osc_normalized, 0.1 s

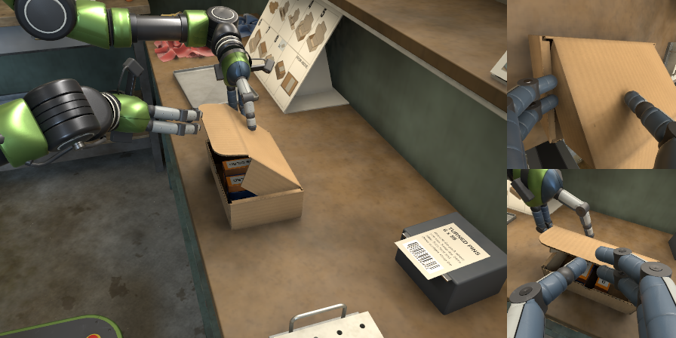R 490 -10 184, 89 27 -38, 37 -90 22, 9, tips 0 -14 145, 12 13 146, -12 13 146. L 613 71 106, 6 -59 -81, -1 -81 59, 71, tips 0 45 145, 12 -44 147, -12 -43 146. Base. Camera 436 -660 554, 20 78 -60, 97 -25 0

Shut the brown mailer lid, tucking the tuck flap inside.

[0.008, 0.025, 0.017, 0.065, 0.079, -0.040, 0.85, 0.000, 0.000, 0.000, 0.000, 0.000, 0.000, 0.000, 0.000, 0.000, 0.000, 0.000, 0.000, 0.000, 0.000, 0.000, -0.42, 0.000, -0.007, 0.006, 0.000, 0.000, 0.000, 0.000, 0.007, 0.000, 0.000, 0.000, 0.000]
